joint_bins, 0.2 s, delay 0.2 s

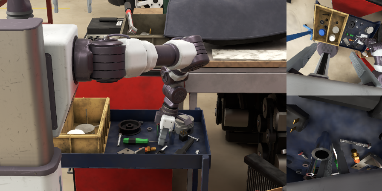R joints 78 46 -119 69 -46 16 28, 519 -353 2, 0 23 -97, -100 0 0, 14. L joints 151 -15 -146 69 -25 79 -168, 512 -51 534, 0 0 -100, 0 -100 0, 104. Torso joints 605. Camera -1102 -351 911, 92 4 -40, 3 -100 -1

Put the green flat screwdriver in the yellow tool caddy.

128 128 128 127 128 128 128 0 128 128 128 128 128 128 128 255 128
